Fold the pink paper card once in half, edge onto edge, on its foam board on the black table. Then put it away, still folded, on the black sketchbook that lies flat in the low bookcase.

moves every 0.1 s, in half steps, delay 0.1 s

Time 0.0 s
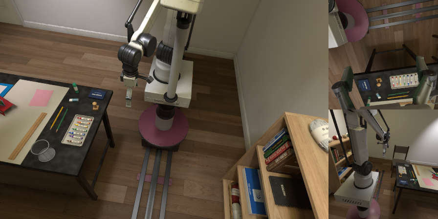C552 R477689414500600500487500401126e532573512

hold
R487504505
R464508511500500500495
R428518519500498500500
R397524528500498500492
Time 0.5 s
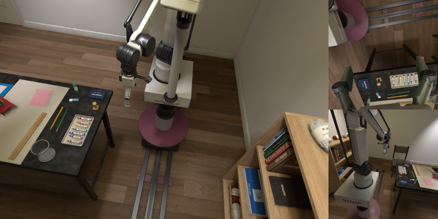C552 R474690415500600500487500401123e532572512

R376530534
R367532537500498500497
R364534540501496502500
R362534541
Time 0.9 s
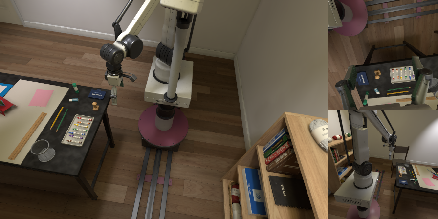C552 R458694419500600500488500401115e527572504

R362536541501496502497
R361536539501498502494
R361536539501498502500
R361536539501498502500
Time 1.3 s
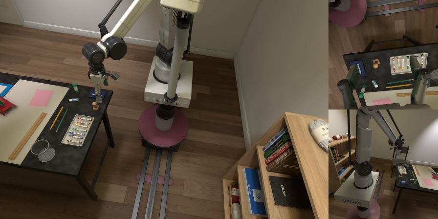C552 R437700425501600500490500401109e517573494

R362536541501496502497
R362536541501496502494
R362536541
R363536538501498502500
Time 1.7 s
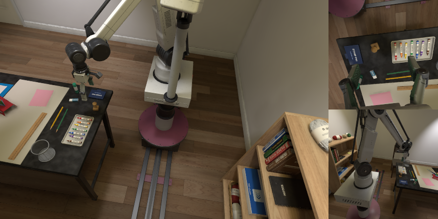C552 R412706432500600499492500400103e502576487

R363538538501498502500
R363538538501496502494
R363538538
R363538538501496502497
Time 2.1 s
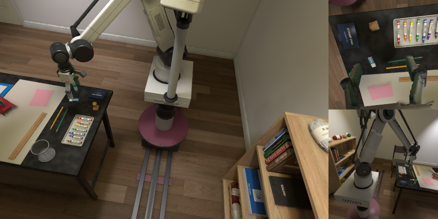C552 R391712438500600500493500400097e486582483

R364540540
R365540540501498502497
R365542540501498502500
R365542538501496502500
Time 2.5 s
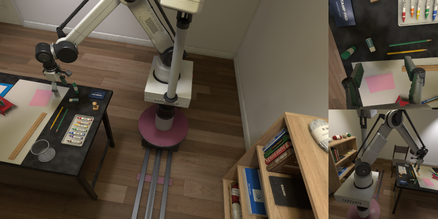C552 R369718445500600500495500400091e470590481

R365544540
R365546540500496500494
R367548539
R367550537
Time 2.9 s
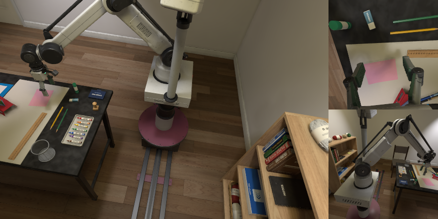C552 R348725451501600500497500400085e454601481

R369554536501498502500
R371558537501496502497
R391562533
R417558523
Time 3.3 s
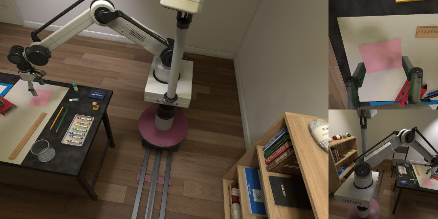C552 R327734457501600500498500400082e439617482

R450544514
R475526507
hold
hold
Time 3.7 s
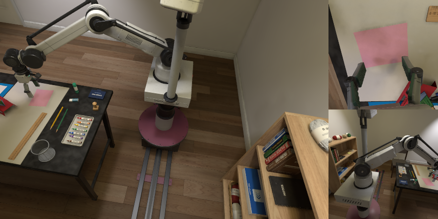C552 R318740459501600500499500400082e431629483

hold
hold
R510512499500500500487
R520526497
R530544496
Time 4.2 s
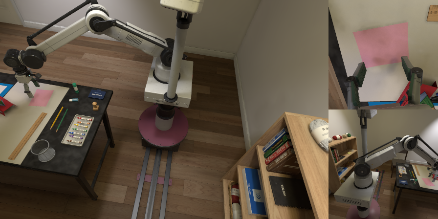C552 R319741459500600500499500400077e431629483

R532554495
R524552496
R516546497
R508534499
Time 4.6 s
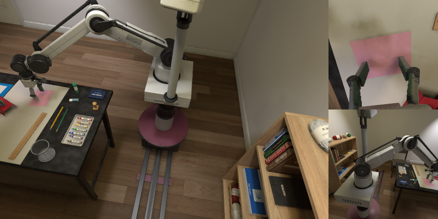C552 R323749458500600500499500400069e431629482

R504524501
R502514499
R500508500500500500491
R500506500
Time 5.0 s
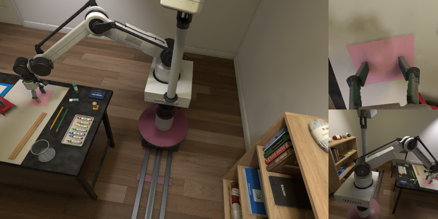C552 R324753458500600500499500400069e430631482

R500504500500500500481
hold
hold
R498504501
R498502501
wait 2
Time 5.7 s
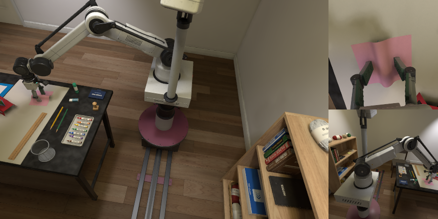C552 R324753458500600500499500400050e430631482

R499500498
R499496498498500501496
R499494498
R500490500500500500490
R501490502
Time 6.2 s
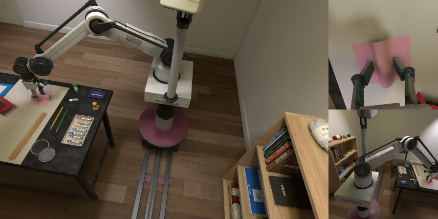C552 R324752458500600500499500400044e431631482

R500488500500500500496
R500486500
R500484500500500500494
R500482500
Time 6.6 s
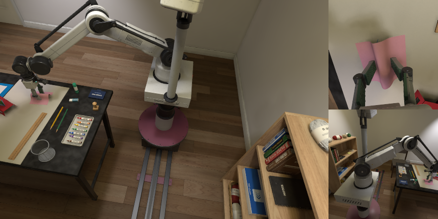C552 R324750458500600500499500400034e431630482

R500480500500500500495
R500480500
R500478500500500500495
R500480500
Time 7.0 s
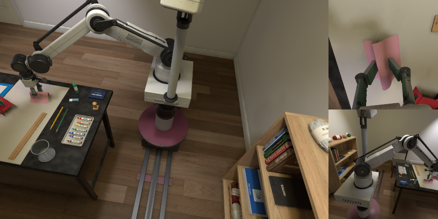C552 R324747458500600500499500400023e432628482

R500480500500500500490
R500484500500500500490
R500488500500500500493
R500492500500500500495
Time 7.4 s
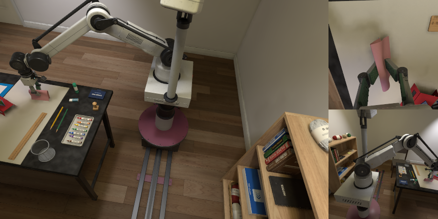C552 R324744458500600500499500400010e433626482

hold
hold
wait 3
R501500502484500502500
R499500503467500501500
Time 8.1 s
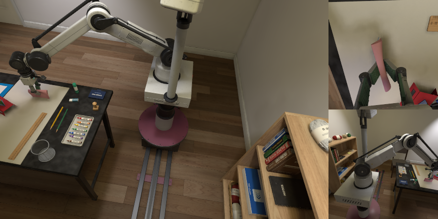C552 R324744458500600500499500400003e433626482

R500502506454500502500
R499506509447500500500
R500514517445500501500
R499522528445500501500
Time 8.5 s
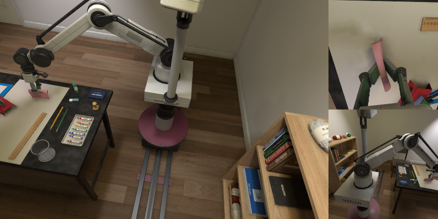C552 R324744459500598480499480402003e433624488

R499532534445500501500
R500536536449500501500
R499528534477500500500
R500514530511500500505
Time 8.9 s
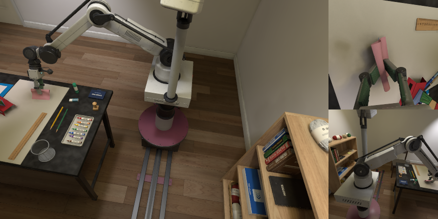C552 R324747462499590456499456410003e430628498

R501504525536500500500
R502500523549500500512
R501500525552500498500
R500502523555500499517
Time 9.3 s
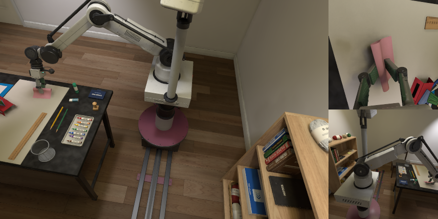C552 R324750468499592461499461408012e430628498

R500506523555500499500
R499508522553500500524
R500508519540500500500
R500508513
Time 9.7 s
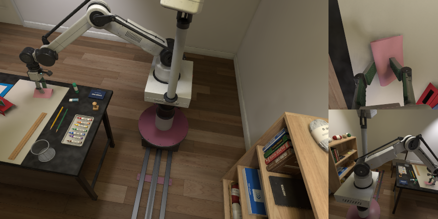C552 R324751471500599486499486401031e431627491

hold
R499504504504500499500
hold
hold
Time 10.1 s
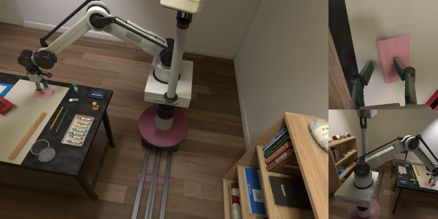C552 R324752473500600499499499400048e431628489

R500500500
hold
R501502496498500501484
R500504489
R501506485496500499482
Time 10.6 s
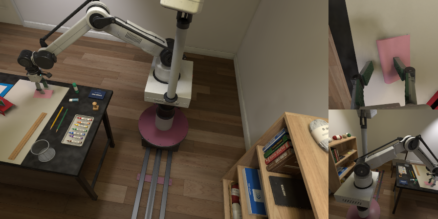C552 R324752473500600500499500400047e431628489

R500508487496500499500
R500506494496500499494
R500504500
R499502504498500501495
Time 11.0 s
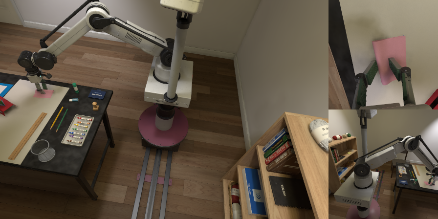C552 R324753471500600498499498400023e430629489

R500502506
R500502506498500501500
R501500504
R501498504502500499506
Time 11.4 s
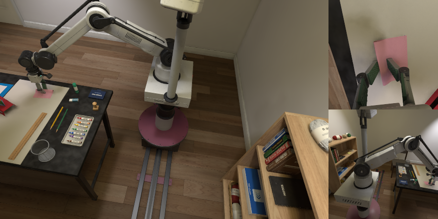C552 R324753472500600497499497400018e430629489

R499494504513500500500
R499490504523500500510
R499488503533500499500
R500488500538500499500
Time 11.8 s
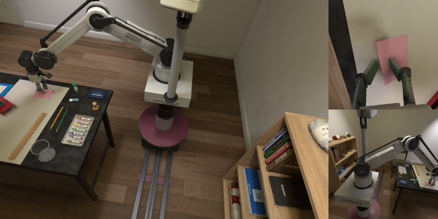C552 R324752473500600501499501400028e431628488

R500492500538500499500
R499492498536500500500
R499494498534500501500
R499494496534500501500
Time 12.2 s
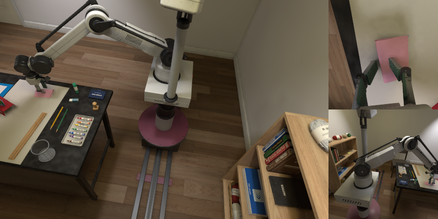C552 R324751473500598518499518402028e431630483

R501494496534500501500
R501494496536500500500
R501494496536500500500
R501496496532500499500
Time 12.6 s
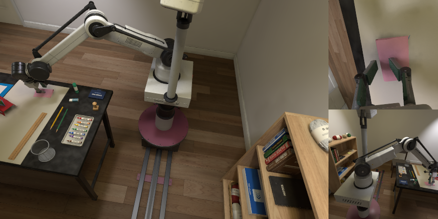C552 R324750472500592538499538408028e430634477

hold
hold
hold
hold
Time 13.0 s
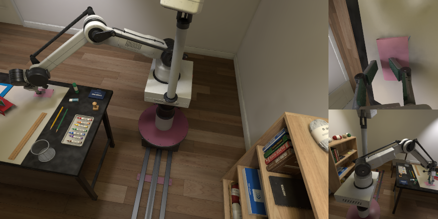C552 R324749472500586550499550414028e429637473

hold
R499502498
R501504496498500501500
R500506494496500499495
R500506494487500500500
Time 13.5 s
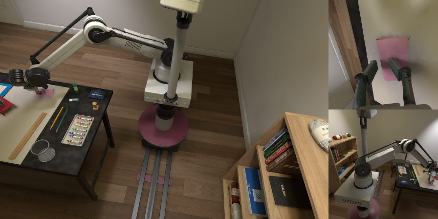C552 R324749472500586551499551414028e429638473

R499506496478500499490
R500504500472500499500
R500504500468500501497
R501504502468500501500
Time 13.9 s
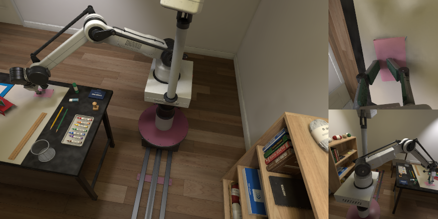C552 R324750471501590543499543410018e429636475

R500504500468500501500
R500504500468500501500
R501502502468500501495
R501504502468500501500
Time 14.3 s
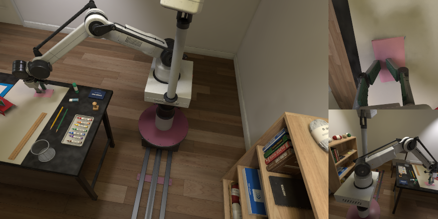C552 R324751471500596527499527404015e430632480

R499504503468500501500
R499504503468500501500
R498502501468500501500
R501504502468500501500
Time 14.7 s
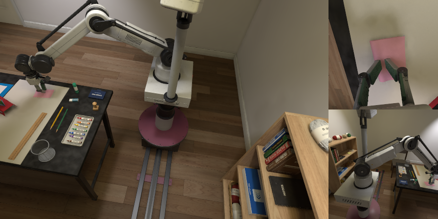C552 R324751471500599512499512401010e431629485

R500504500467500501500
R501506502468500501500
R499504503468500501500
R499506503472500499500
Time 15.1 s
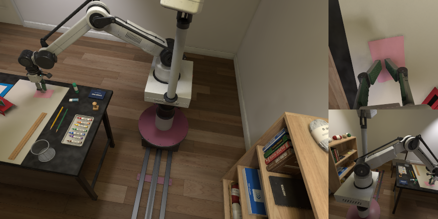C552 R324752471500600493499493400010e431628490

R499506503475500501500
R500504500
R499500498
R499480498
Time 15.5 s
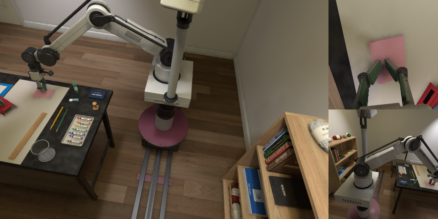C552 R324753472500598479499479402010e430628494

R499458498500500500500
R491456505513500500500
R484468510525500499497
R475486513535502498503
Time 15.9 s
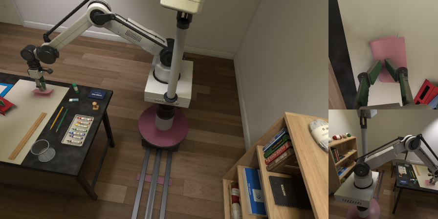C552 R324748472499598479499479402010e431626494

R471494513538502499496
R462504512528502501500
R455516505517500500495
R463532505
